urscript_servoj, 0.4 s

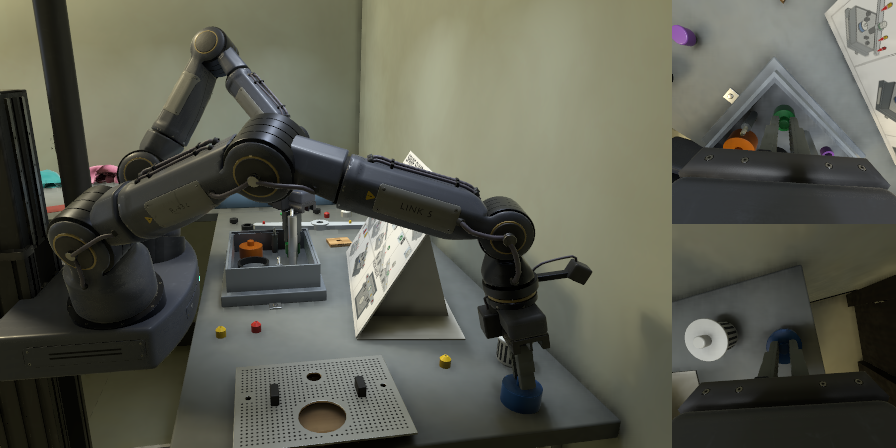R joints 21 57 2 41 -20 61 -7, 671 -453 44, 24 -4 -97, -17 -99 0, 14. L joints -5 30 19 114 -36 52 89, 392 99 73, 0 0 -100, 65 -76 1, 14. Torso joints 494. Base. Camera 309 -995 451, 16 94 -30, 99 -17 1
servoj([0.3699, 0.9979, 0.0394, 0.7242, -0.3488, 1.0642, -0.1149]) # right
rq_move(221) # right
servoj([-0.0949, 0.5175, 0.3377, 1.9842, -0.6287, 0.9100, 1.5571]) # left
rq_move(222) # left
set_torso([0.494])
set_base([0.000, 0.000, 0.0000])

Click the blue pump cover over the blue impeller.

servoj([0.3697, 0.9979, 0.0396, 0.7237, -0.3487, 1.0655, -0.1150]) # right
rq_move(255) # right
servoj([-0.1028, 0.5245, 0.3361, 1.9832, -0.6294, 0.9097, 1.5646]) # left
rq_move(254) # left
set_base([0.000, 0.000, 0.0001])
